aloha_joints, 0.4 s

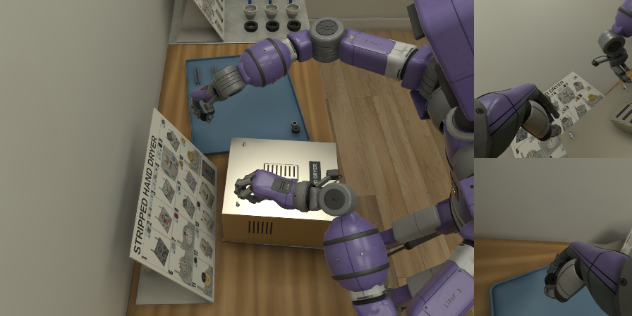R joints 116 41 -101 67 56 -69 81, 676 -346 86, 0 0 -100, 71 -70 0, 20, tips 15 29 124, 23 64 126, 7 65 125, -10 42 57. L joints 79 40 -53 130 13 -69 53, 551 43 217, 54 -20 -82, -77 28 -58, 12, tips 15 -33 125, 23 -60 126, 6 -60 125, -10 -40 66. Torso joints 394. Base. Camera 570 589 1027, 0 -63 -78, -100 1 -1
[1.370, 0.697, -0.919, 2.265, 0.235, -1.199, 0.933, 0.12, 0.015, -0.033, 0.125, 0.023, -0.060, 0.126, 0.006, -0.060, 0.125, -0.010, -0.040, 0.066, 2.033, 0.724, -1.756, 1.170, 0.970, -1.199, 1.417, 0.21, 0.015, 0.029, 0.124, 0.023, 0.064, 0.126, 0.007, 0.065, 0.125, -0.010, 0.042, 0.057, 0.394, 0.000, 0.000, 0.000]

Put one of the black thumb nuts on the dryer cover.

[1.369, 0.696, -0.920, 2.264, 0.234, -1.200, 0.933, 0.13, 0.015, -0.033, 0.125, 0.023, -0.060, 0.126, 0.006, -0.061, 0.125, -0.010, -0.040, 0.066, 2.151, 0.903, -1.739, 1.501, 1.077, -1.097, 1.045, 0.05, 0.016, 0.040, 0.121, 0.022, 0.059, 0.124, 0.007, 0.060, 0.124, -0.010, 0.042, 0.057, 0.395, 0.000, 0.000, 0.000]
